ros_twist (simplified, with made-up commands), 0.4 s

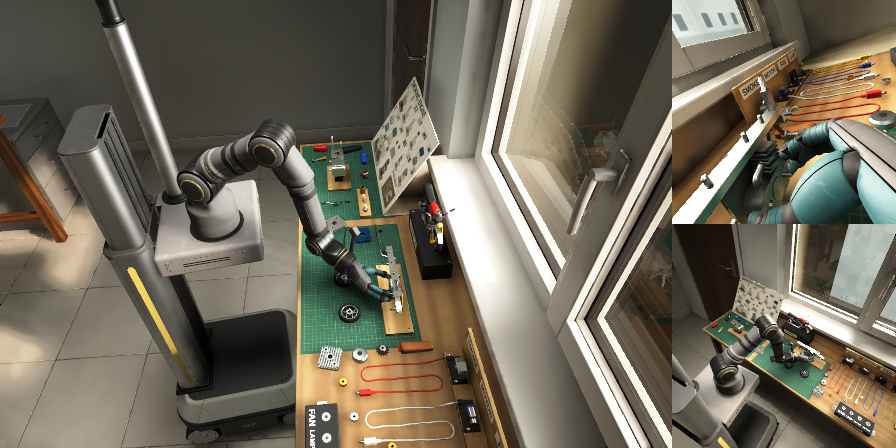R 488 -266 56, 89 -12 -44, -15 -99 -4, 42, tips 13 11 105, 20 66 105, 6 66 105. Base. Camera 256 -1003 998, 10 72 -68, 98 -18 -5

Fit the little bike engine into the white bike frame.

twist: {linear: {x: 0.003, y: -0.001, z: 0.000}, angular: {x: 0.00, y: 0.00, z: 0.00}}
gripper: {position: 0.046}
thumb: {thumb_x: -0.003, thumb_y: -0.059, thumb_z: 0.010}
index: {index_x: 0.003, index_y: 0.035, index_z: 0.005}
middle: {middle_x: 0.001, middle_y: 0.036, middle_z: 0.008}
cmd_vel: {linear: {x: 0.000, y: 0.000}, angular: {z: 0.000}}
